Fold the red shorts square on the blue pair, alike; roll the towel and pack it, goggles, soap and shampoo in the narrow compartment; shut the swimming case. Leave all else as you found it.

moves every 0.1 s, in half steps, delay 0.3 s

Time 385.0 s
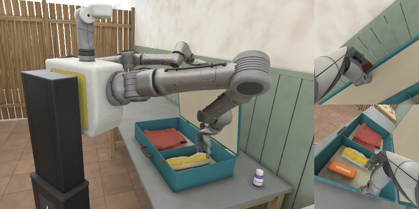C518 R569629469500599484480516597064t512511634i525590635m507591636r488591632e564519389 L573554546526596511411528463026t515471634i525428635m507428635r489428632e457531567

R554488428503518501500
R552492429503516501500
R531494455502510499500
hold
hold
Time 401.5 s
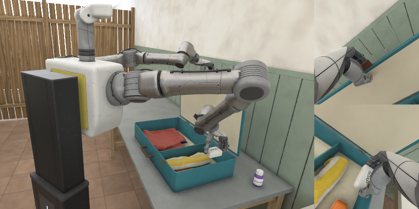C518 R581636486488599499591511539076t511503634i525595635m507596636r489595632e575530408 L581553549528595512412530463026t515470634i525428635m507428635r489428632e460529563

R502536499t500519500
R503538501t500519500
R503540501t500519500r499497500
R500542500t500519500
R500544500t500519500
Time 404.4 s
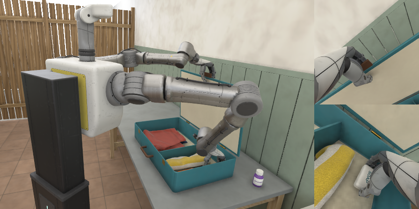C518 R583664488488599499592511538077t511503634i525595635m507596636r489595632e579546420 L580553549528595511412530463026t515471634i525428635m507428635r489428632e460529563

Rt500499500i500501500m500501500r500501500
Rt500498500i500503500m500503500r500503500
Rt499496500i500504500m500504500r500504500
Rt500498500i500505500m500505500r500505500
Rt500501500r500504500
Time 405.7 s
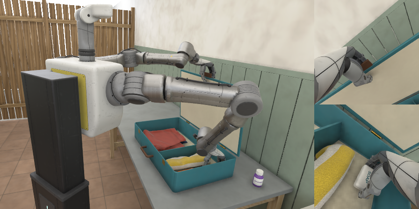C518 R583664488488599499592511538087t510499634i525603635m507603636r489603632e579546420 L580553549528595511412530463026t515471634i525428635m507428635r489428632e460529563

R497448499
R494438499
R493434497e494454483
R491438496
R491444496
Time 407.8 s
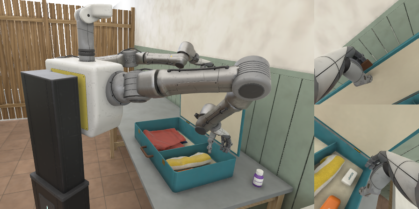C518 R584627473494600499589505545073t511507634i524595635m506597635r489598631e566521391 L580553549528595511412530463026t515471634i525428635m507428635r489428632e460529563

R547490447501490494500
R547494459501490494500
R554500473501490494500
R560504483504490495500
R568510492504492495500
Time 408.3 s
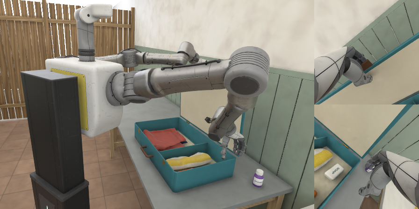C518 R597625458500600500584500554073t511506634i524596635m506596635r489596632e557516379 L580553549528595512412530463026t515471634i525428635m507428635r489428632e460529563

R574514498502492496500
R572516509502492496500
R569516516504492495500
R562520520
R555526520499498498500
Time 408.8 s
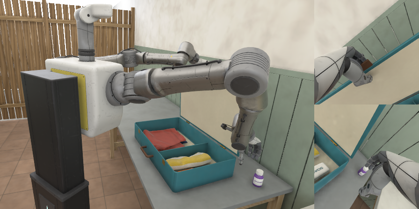C518 R617628457503600502579496561073t511506634i524596635m506596635r489596632e562519384 L580553549528595512412530463026t515471634i525428635m507428635r489428632e460529563

R547526522499498498500
R540524522
R528520518
R517514513502500499500
R507504507
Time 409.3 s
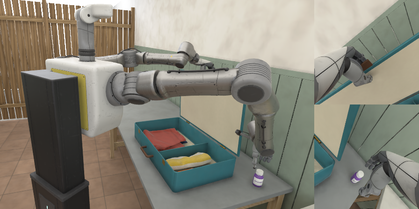C518 R631635462504600503577495564073t511506634i524596635m506596635r489596632e569528394 L580553549528595511412530463026t515471634i525428635m507428635r489428632e460529564

hold
hold
hold
R499502503498500501500t500503500i500498500m500498500r500499500
R501508506t501506500i500495500m500495500r500496500
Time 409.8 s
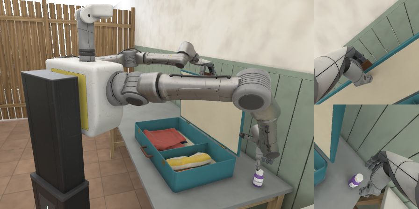C518 R635638464504600504577495564073t511506634i524596635m506596635r489596632e571532396 L580553549528595512412530463026t515471634i525428635m507428635r489428632e460529564

R504514510497500502500m500495500
R505522511496500505500t501505500i500495500m500495500r500496500
R505528511496500505500t500501500i500499500m500499500r500495500
R503532508494500506500t500506500i500497500m500499500r500495500
R503530505t500501500i500499500m500498500r500499500
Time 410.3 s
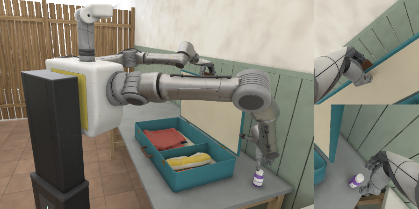C518 R636641466502600502577497564063t512511634i524591635m506591635r489593632e573534400 L580553549528595512412530463026t515471634i525428635m507428635r489428632e460529563

R500526504497500502500t500503500i500498500m500499500r500498500
R497520499t500508500i500494500m500496500
R497512499t500501500i500499500m500499500
Rt500498500m500499500
Ri500502500
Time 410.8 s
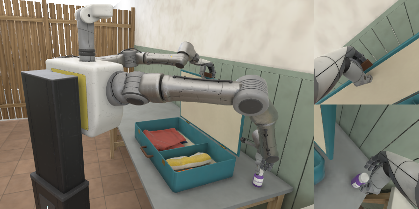C518 R637651467497600498577503564054t513517634i524587635m506588635r489588632e575539405 L580553549528595511412530463026t515471634i525428635m507428635r489428632e460529564

hold
hold
R496498500t501503500i500497500m500496500r500496500
R497500499t501505500i500495500m500495500r500495500
R497500499m500495500r500495500
Rt501504500i500495500m500495500r500494500
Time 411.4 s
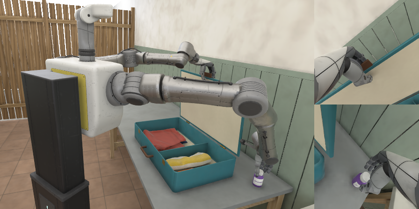C518 R637651467498600498577503564055t513515634i524587635m506587635r489587632e575540405 L580553549528595511412530463026t515471634i525428635m507428635r489428632e460529564

Rt501503500i500495500m500495500r500494500
Rt500503500i500495500m500495500r500494500
Rt500503500i500495500m500495500r500494500
Rt500503500i500495500m500495500r500494500
Rt501503500i500495500m500495500r500494500
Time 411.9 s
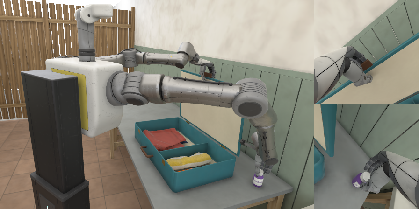C518 R637652467498600498577503564040t514522634i524579635m506578635r489577632e575541405 L580553549528595511412530463026t515471634i525428635m507428635r489428632e460529564

Rt501504500i500495500m500495500r500494500
Ri500495500m500495500r500494500
Rt501504500i500495500m500495500r499494500
Rt500499500i500495500m500499500r499494500
Rt500502500i500499500m500499499r500498500
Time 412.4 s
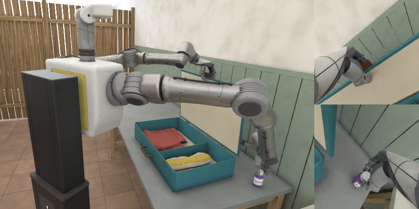C518 R637652467498600498577503564028t515526634i524570636m506570636r489567632e575541405 L580553549528595512412530463026t515471634i525428635m507428635r489428632e460529564

Rt501509499i500497499m500497499
Rt502516497i499494498m500496499
Rt501514497
Rt501514497i499492498m500493498r500499499
Rt501513497r500498499e501506502
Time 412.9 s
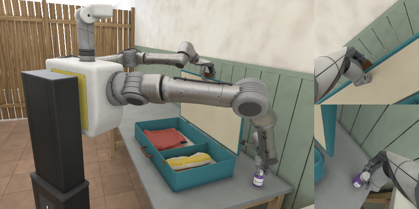C518 R637652467498600498577503564026t515526634i525568636m506569636r489563632e575541405 L580553549528595512412530463026t515471634i525428635m507428635r489428632e460529564

Rt501513497e499506498
Rt501514497r500499500e497514488
Rt501515496i499491497e496518486
Rt501517496i499490497e497520488
Rt502518495m500493497e498518489
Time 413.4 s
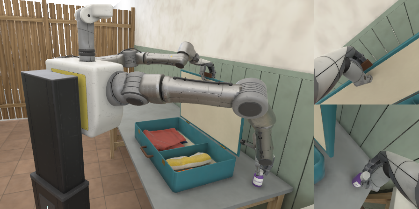C518 R637652467498600498577503564025t515527634i525568636m506568636r489561631e575542403 L580553549528595511412530463026t515471634i525428635m507428635r489428632e460529563

Rt501516496i499491497e499522491
Rt501513497i499492498m500494498e495524489 Le507502493
Rt501513497e495526489
Rt501514497e495530489
Rt501514497e494534487
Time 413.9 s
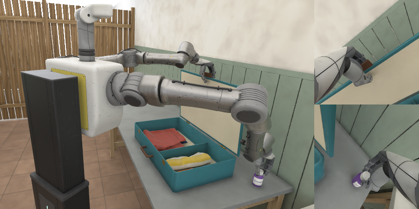C518 R637652467497600498577503564024t515527634i525567636m506568636r489561631e573546399 L580553549528595511412530463026t515471634i525428635m507428635r489428632e460529563

Rt501514497e490534485
Rt501514497e490540485
Rt501514497e492544486
R494490499t501514497
R494478499t502516496i499491497
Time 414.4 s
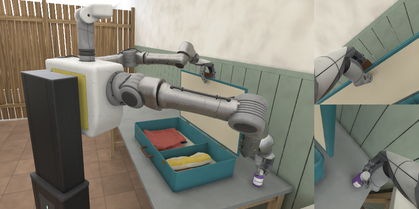C518 R637652467498600498577503564024t515527634i525567636m506568636r489561631e571553394 L580553549528595511412530463026t515471634i525428635m507428635r489428632e460528564

R497462499t501514497i499492497
R494452499t501514497
R489442493t502516496
R482436486502500499500t502517496i498491497m500493497
R474438481502502499500t502519495i498490497
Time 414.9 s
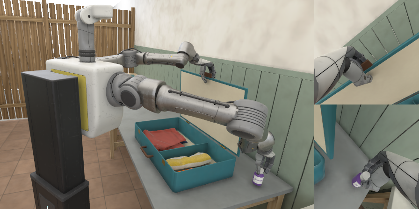C518 R637647467498600498577503564024t515527634i526567636m506568636r489561631e570551391 L581553549528595511412530463026t515471634i525428635m507428635r489428632e460529563

R466446479t502519495
R457452477500502500500t502519495
R450456473500504500500t502519495
R445462473500504500500t502519495
R442466475500504500500t502519495
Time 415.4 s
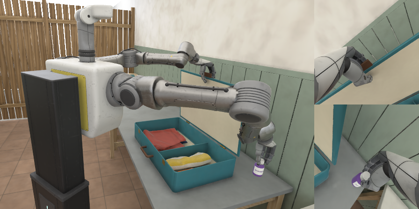C518 R630631462499600499578502563024t515528634i525568636m507568636r489561631e566533385 L580553549528595511412530463026t515471634i525428635m507428635r489428632e460529563

R436468481499504503500t502519495
R432470486500506504500t502519495
R429472492499508503500
R428474498498508504500
R434480504498506504500
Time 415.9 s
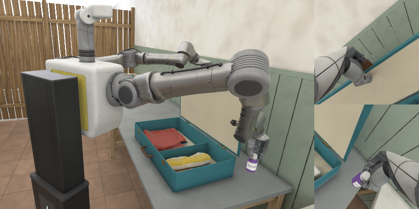C518 R616623457499600498580502560024t515528634i525568636m507568636r489561631e560513385 L580553549528595511412530463026t515471634i525428635m507428635r489428632e460529563

R440486509498506504500
R444490521498508504500e504494510
R448494530498508504500e511510507
R450496541499508503500
R452496551499508503500
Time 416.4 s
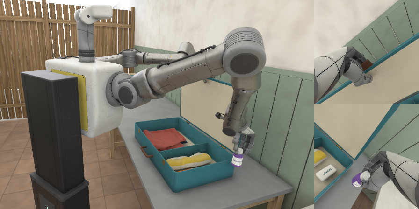C518 R599618459496600497584505554024t515528634i525568636m507568636r489561631e556504388 L580553549528595511412530463026t515471634i525428635m507428635r489428632e460529563

R452498551498508504500
R454498550499506503500
R455506549500506500500
R456520551500506500500
R458530545500506500500
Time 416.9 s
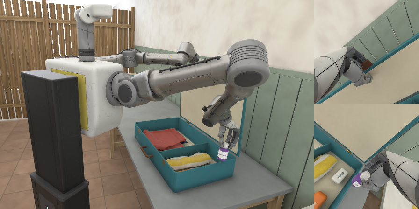C518 R587617472493600496588508547024t515528634i525568636m507568636r489561631e562522385 L580553549528595511412530463026t515471634i525428635m507428635r489428632e460529563

R459536533
R458542517501504497500
R456548502501502494500
R461548494503500493500
R469544491
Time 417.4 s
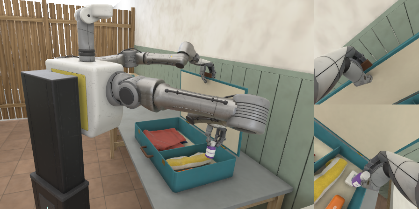C518 R575626484493600497590508542024t515528634i525568636m507568636r489561631e567555387 L581553550528595511412530463026t515471634i525428635m507428635r489428632e460529563

R479534492501500497500
R485524495501500497500
R489512497
R494502499
hold
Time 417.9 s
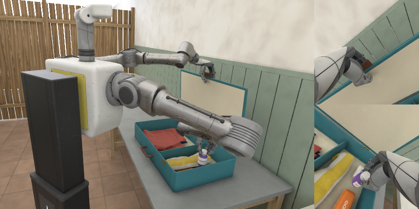C518 R568637482497600498591504542024t515528634i525568636m507568636r489561631e565569387 L580553549528595512412530463026t515471634i525428635m507428635r489428632e460529563

hold
R496504498
R495512496
R493520497
R494524499
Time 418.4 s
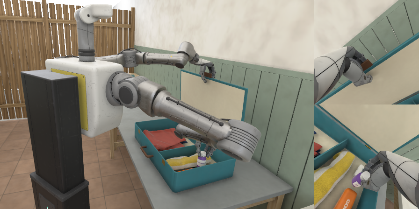C518 R567639482497600498591504542024t515528634i525568636m507568636r489561631e564569386 L580553549528595511412530463026t515471634i525428635m507428635r489428632e460529563

R496526498
R496526498
R497524499e497514502
R496518500502500499500e498512504
R497512499
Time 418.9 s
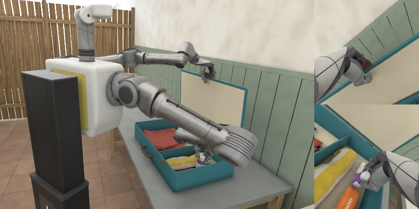C518 R567647481497600498591504542024t515528634i525568636m507568636r489561631e562575386 L580553549528595511412530463026t515471634i525428635m507428635r489428632e460529563

R497510499
R497504499
R497502499
hold
hold
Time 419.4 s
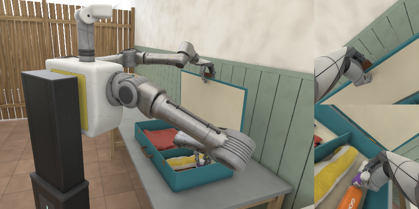C518 R567650482497600499591503542024t515528634i525568636m507568636r489561631e561578386 L580553549528595511412530463026t515471634i525428635m507428635r489428632e460529563

hold
Rt502509498i499494498m500496498
R497498499t500499500i500499500m500499500
Ri500501500m500501500r500501500
hold
Rt500501500i500501500m500501500r500502500
Rt500499500i500502500m500502500r500502500
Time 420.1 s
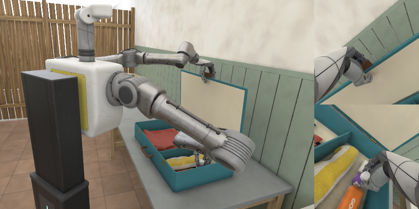C518 R567650482497600499591503542027t514526634i525568636m507569636r489561631e561578386 L580553549528595511412530463026t515471634i525428635m507428635r489428632e460529563

Rt499496500i500506500m500506500r500506500
Rt499493499i500510499m500510499r500511500
Rt499492499i500511499m500511499r500518500
Rt499491500i500511500m500511500
Rt499493500i500509500m500508500r500514500
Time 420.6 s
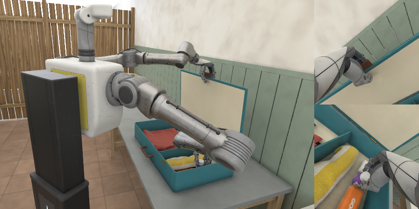C518 R567650482497600499591503542037t514522634i525575636m507576636r489568631e561578386 L580553549528595511412530463026t515471634i525428635m507428635r489428632e460529563

Rt499497500
hold
Rt500501500
hold
hold
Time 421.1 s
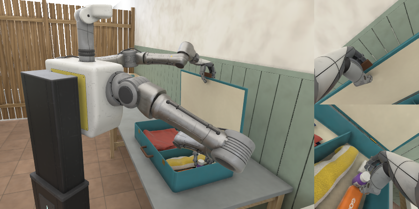C518 R567650482497600499591503542058t513514634i525588635m507588635r489588631e561578386 L580553549528595511412530463026t515471634i525428635m507428635r489428632e460529563

R497486499
R497472499
R500456500
R507446500498500501500
R524438501498500504500
R541438498497500507500
R549448481498496504500e510400486
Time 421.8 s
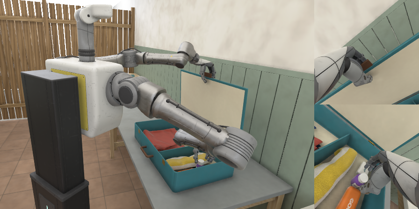C518 R567644482497600499591503542058t513514634i525588635m507588635r489588631e563572386 L580553549528595512412530463026t515471634i525428635m507428635r489428632e460529563

R554460462499496503500e500386477
R550470445500496500500e490376476
R544476435499494498500e483370480
R539478431501494497500e479358501
R535482431504494495500e480348532
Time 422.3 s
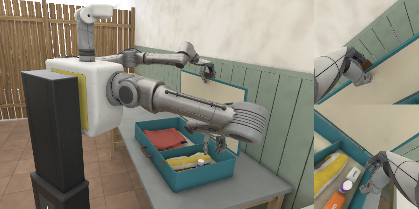C518 R580631476493600497590508544058t513514634i525588635m507588635r489588631e565543382 L581553549528595511412530463026t515471634i525428635m507428635r489428632e460529563

R527486431505494492500e480364550
R523490427503494493500e479404539
R522490422504494495500
R521490421506494494500
R515492427505494492500
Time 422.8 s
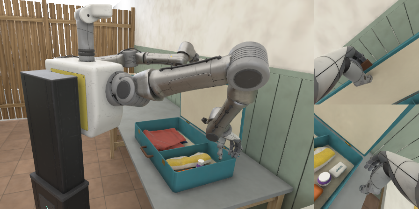C518 R591626456499600499587502550058t513514634i525588635m507588635r489588631e559506389 L580553550528595511412530463026t515471634i525428635m507428635r489428632e460529563

R510494437503496493500
R506496454502496496500
R503498467
R501498483
R497498495500500500500
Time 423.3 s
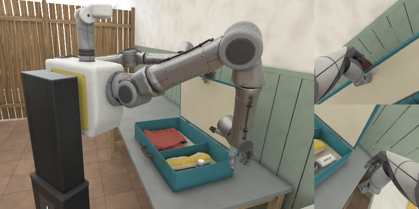C518 R596625438504600503584495554058t513514634i525588635m507588635r489588631e553500385 L580553549528595512412530463026t515471634i525428635m507428635r489428632e460529563

hold
hold
L490498495499500503500
L482500495498500504500
L477502493
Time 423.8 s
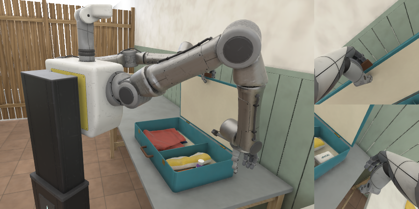C518 R596625436504600503584495554058t513514634i525588635m507588635r489588631e552500385 L580553549528595511412530463026t515471634i525428635m507428635r489428632e460529563

L476502492499500503500
L473500491
L471500488
L467502485499500503500e489498512
L463500486e489496512
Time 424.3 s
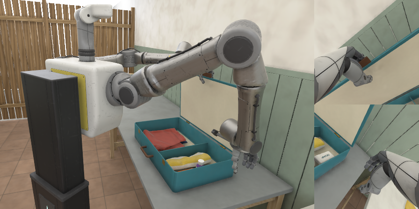C518 R596625436504600503584495554058t513514634i525588635m507588635r489588631e552500385 L576554548525596510411527463027t515471634i525428635m507428635r489428632e458529566

L460500485498500504500e487498513
L460502485e486496511
L459500483e488494510
L455500481498500504500e487502513
L452500480e487500513
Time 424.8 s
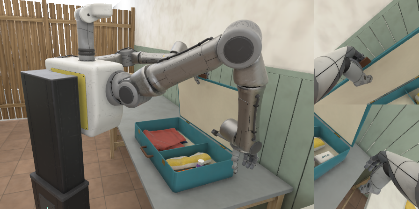C518 R596625436504600503584495554058t513514634i525588635m507588635r489588631e552500385 L566555544523597510411525463027t515471634i525428635m507428635r489428632e453528571

L450504480499500506500
L447506479499500506500
L446508477498500504500
L446512477498500504500
L446514477495502503500
